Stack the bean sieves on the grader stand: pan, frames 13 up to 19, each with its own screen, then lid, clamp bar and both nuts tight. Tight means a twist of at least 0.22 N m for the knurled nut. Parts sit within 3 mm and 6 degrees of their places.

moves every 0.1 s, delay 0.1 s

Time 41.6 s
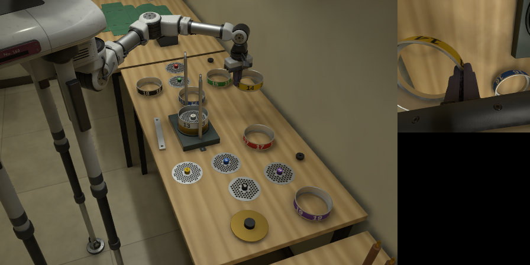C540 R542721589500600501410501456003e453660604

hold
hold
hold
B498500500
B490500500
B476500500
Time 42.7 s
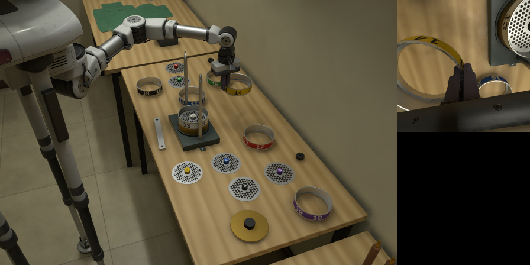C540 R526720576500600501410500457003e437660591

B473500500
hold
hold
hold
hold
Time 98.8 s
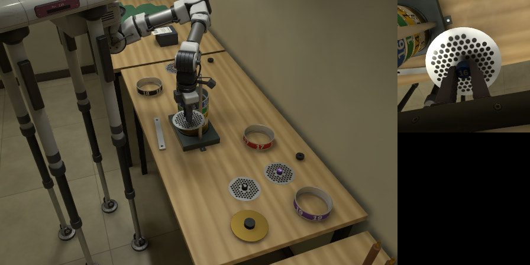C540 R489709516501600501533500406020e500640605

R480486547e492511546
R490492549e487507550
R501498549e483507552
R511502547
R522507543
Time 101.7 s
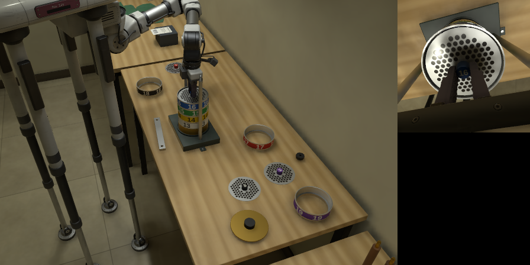C540 R494714556500600501533501406020e487651646

R500510500
R500507500
R500505500
R500503500
hold
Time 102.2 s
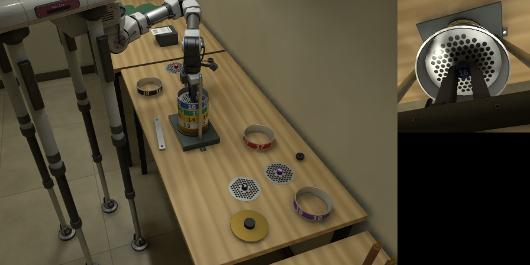C540 R494718556500600501533501406020e488654646

hold
R500501500500500500516
hold
hold
hold
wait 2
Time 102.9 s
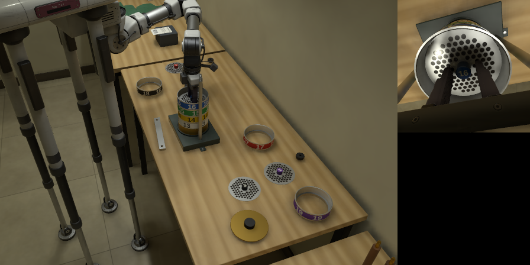C540 R494719556500600501533501406036e488654646

R500495500
R500486500
R501478500500501500500
R501474501500503500500
R504472503500507500500
R509472506500513500500
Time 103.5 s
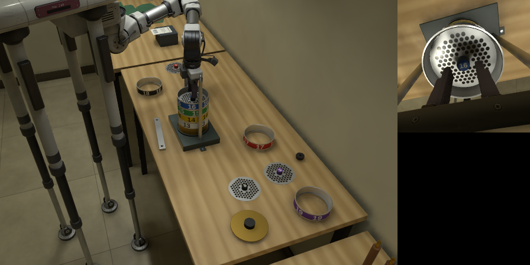C540 R494711556500600501531501405036e487650646

R516474508500518500500
R522477508500519500500
R531483507500519500484
R540490506500519500500
R546500502500520500500
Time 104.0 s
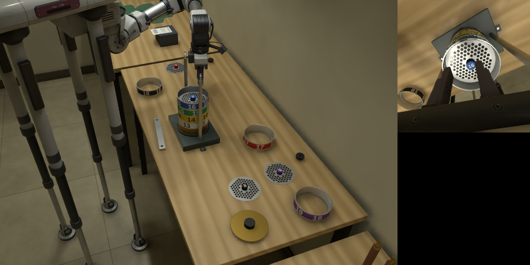C540 R504698560501600501503501400036e485648648

R550510498500520500500
R550519492500519499500
R546527487500519499500e518520478
R540533482500520499500e519522474
R534538479499520499500e518524473
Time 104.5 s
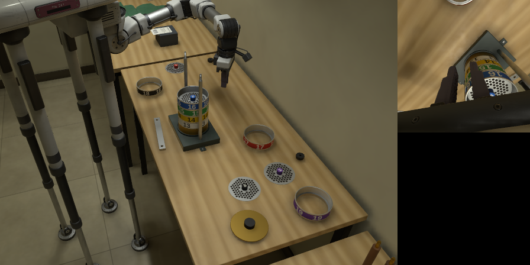C540 R528704557500600501469501405020e492655639

R530541476499519499500
R526542474500519499500
R523543473500519499500
R521544472500520499500
R518543472499519499500
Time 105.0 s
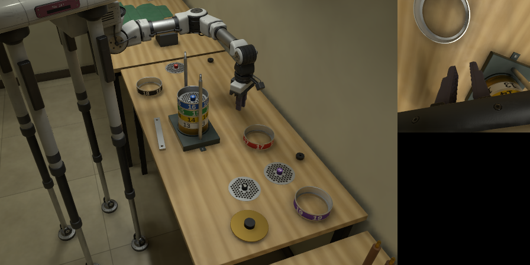C540 R543724545500600501438501422020e500666625

R516541471499518499500
R513534476500515499500
R508524483500511499500
R505513490500506499500
hold
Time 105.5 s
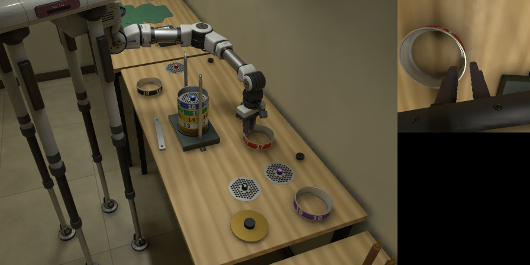C540 R551742533501600501418501442020e504675610

hold
R500500500
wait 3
R500501500
hold
hold
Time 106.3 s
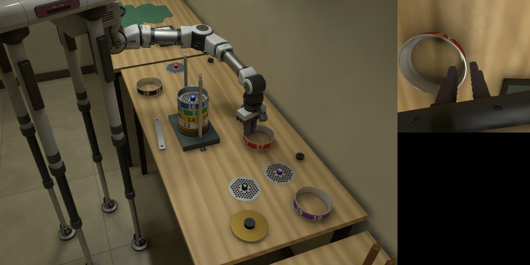C540 R551744532502600501417502444020e504676609

hold
R499508501
R498516501
R498521501
R499521500
R499519500
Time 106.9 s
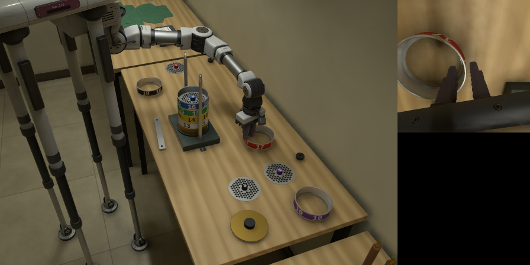C540 R551749532502600501417502444020e504679609

R499515500
R500510500
R500506500
R500503500
hold
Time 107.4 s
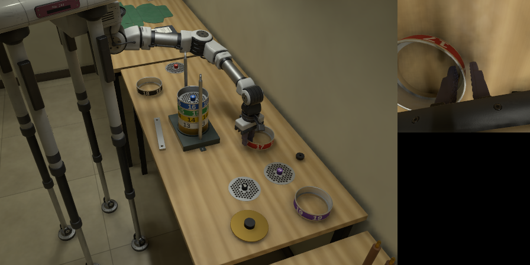C540 R550756532501600501417502444020e503682608

hold
R500500500500500501480
hold
hold
hold
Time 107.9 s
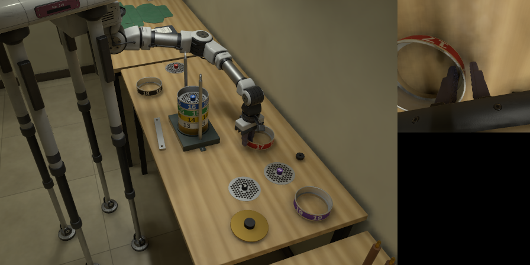C540 R550756532501600501417501444020e503682608

hold
hold
R500494500
R500484501
R497469504499501499500
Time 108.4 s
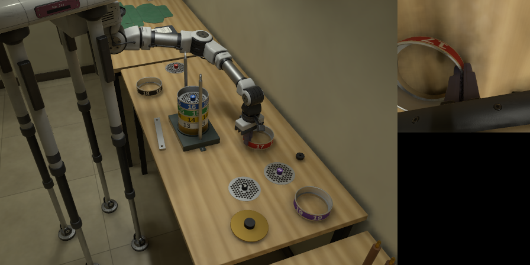C540 R550756532501600501417501444002e503682608

R490455508500502499500
R483448512500503500500
R477448516500504500500e494477528
R473451520500505501500
R471453522501507501500
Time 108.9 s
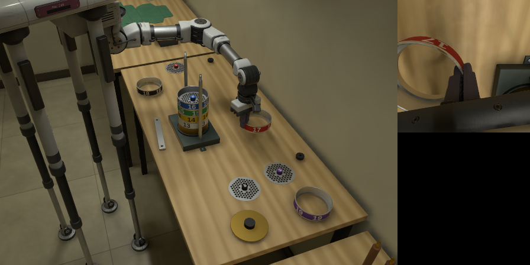C540 R544735537501600500415501447002e502671618

R469454522501509500500
R466456522500510500500
R462459522500509501500
R458463520500507501500
R453469517
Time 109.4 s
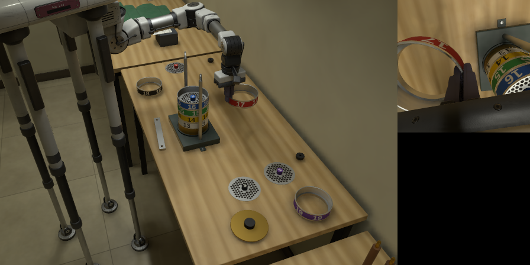C540 R528712548501600500408501460002e496660633

R448476514501503500500
R444484509
R442491503500502501500e492497511
R442497497500502501500
R444502493500502501500
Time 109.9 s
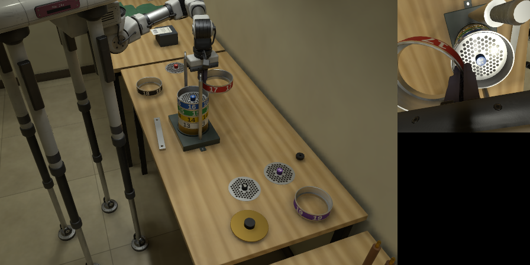C540 R501701555501600500406501465002e489654644

R453504492
R467504493500501500500
R481503495500501500500
hold
hold
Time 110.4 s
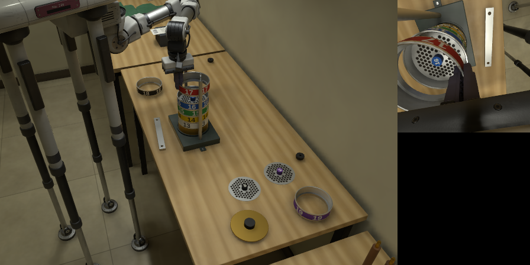C540 R481703552500600500406501467002e490652642

hold
R500504499
R500509498
R500512498
R500512499
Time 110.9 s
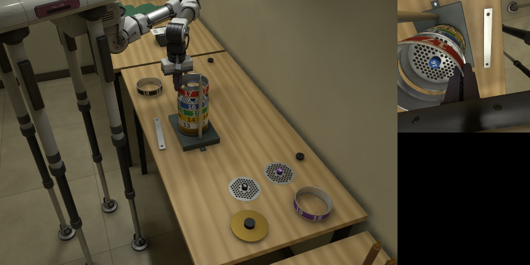C540 R480704552500600500406500467002e491653641

R500511500
R500510500
R500507500
R500505500
R500503500
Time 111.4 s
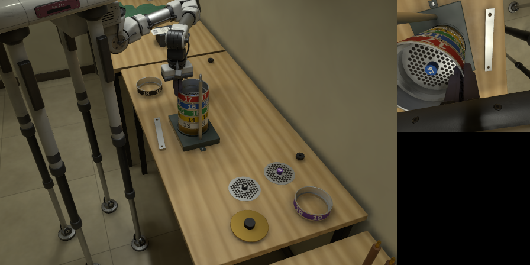C540 R480710551500600500406500467002e491655641

hold
hold
R500500500500500500500
hold
hold
hold
R500500500500500500518
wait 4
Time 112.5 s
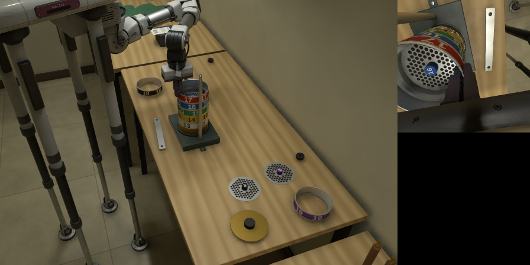C540 R480710551500600501405500467002e491655641

hold
R500497500
R500489500
R501482500499500500500
R502481501
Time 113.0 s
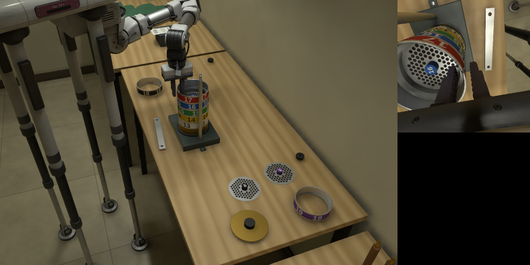C540 R480709551500600501405500467020e491654641

R506481505500497500500
R515478514500491500500
R524475525500486500500
R531475534500483501500
R533480540500482501515
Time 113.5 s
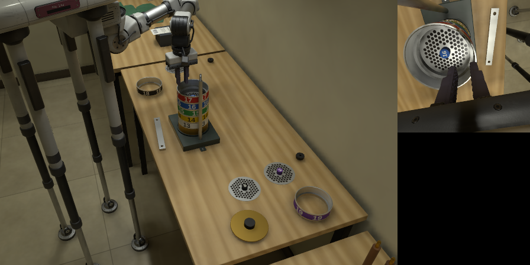C540 R486698557500600500410500457020e486650647

R532487544500481500500e466487531
R527495548501482499500e462487532
R521503551501484500500e462496531
R515511553500487500500e463510530
R508516554500489500500e460516531
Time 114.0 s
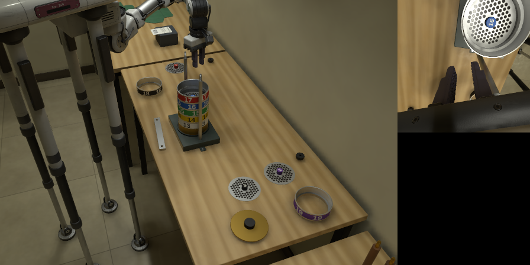C540 R501692579500600500428500431032e469646663

R500519554501491500500e458518529
R492521553501491500500
R487523551501490500500
R484524550500488499500
R483525549500487500500
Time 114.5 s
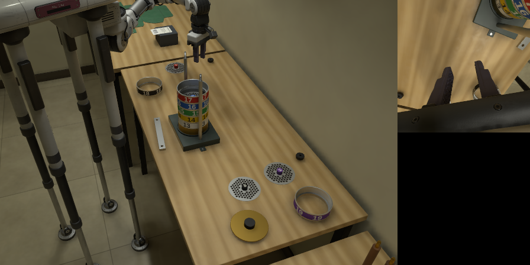C540 R501702607499600500441500419035e447655678

R483526549500485500500
R483527548501484500500
R483527548501484500500
R482526548501483500500
R482526548500483500500
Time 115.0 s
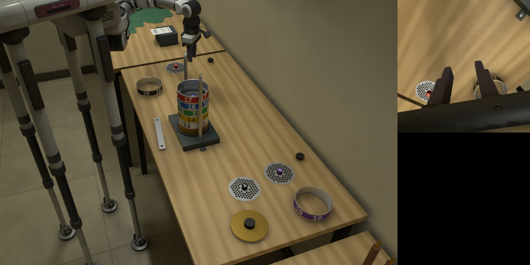C540 R493716632500600500464500407035e419664685

R483526548500483500500
R483526548500483500500e462517494
R482526548501483500500
R481525548501483500500
R481525548500483500500
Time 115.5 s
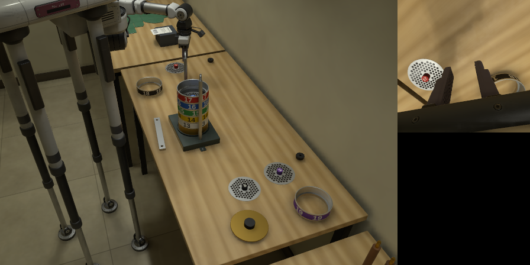C540 R484729657500600500494500400035e397672683

R481524548500483500500
R481523548501484500500
R481522546501485500500
R483519540500487500500
R487513529500491500500
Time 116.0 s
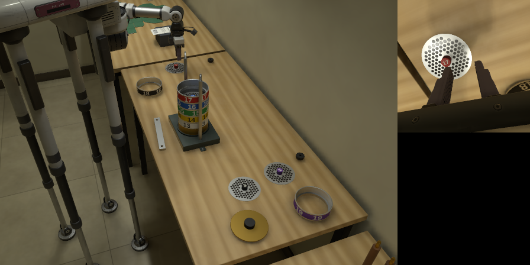C540 R475741682500600500523500403035e384677679

R493508517501495500500e497505498
R497503507e499505499
R499501502500499500500
hold
hold
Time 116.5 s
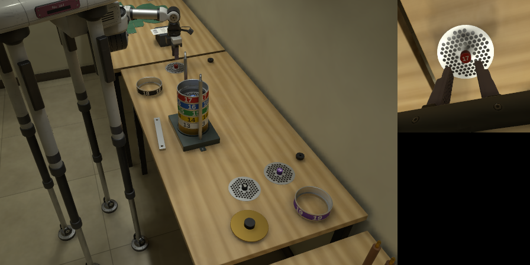C540 R471745690500600500532500405035e382680678

R500508498
R500517497
R500524497
R500524498
R500521499
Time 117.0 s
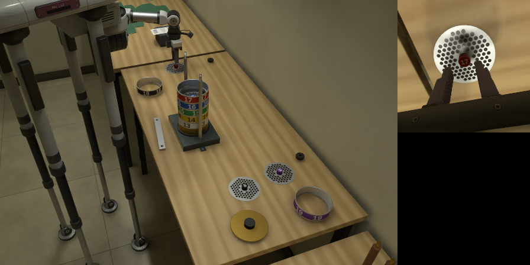C540 R471751690500600500532500405035e382683678

R500517500
R500511500
R500507500
hold
R500501500
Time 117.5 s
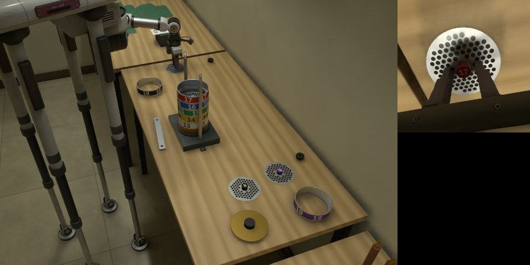C540 R471759689500600500532500405035e382686677

R500500500500500500465
hold
hold
hold
hold
hold
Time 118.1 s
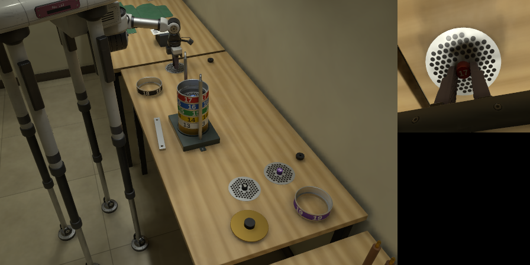C540 R471759689500600500532500405021e382686677

R500498500
R500491500
R499481501
R496468506
R493457510
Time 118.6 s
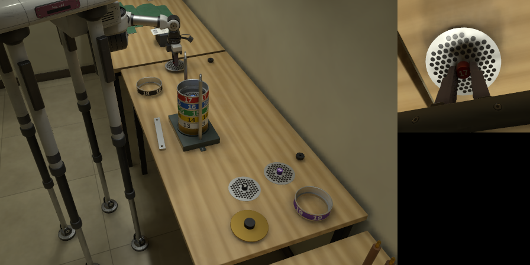C540 R471754690500600500532500405020e382684678

R488452514e489477498
R485452516e489477497
R483455514e486479495
R483459509
R487469503
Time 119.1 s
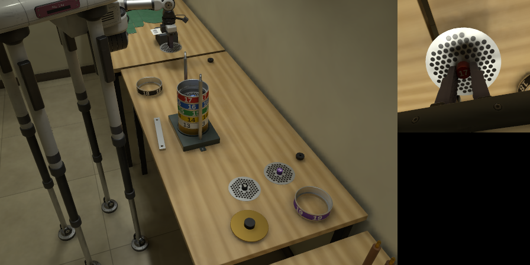C540 R464730697500600500533500405020e376673676

R492481500
R496491500
hold
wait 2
B499499500
B497496500
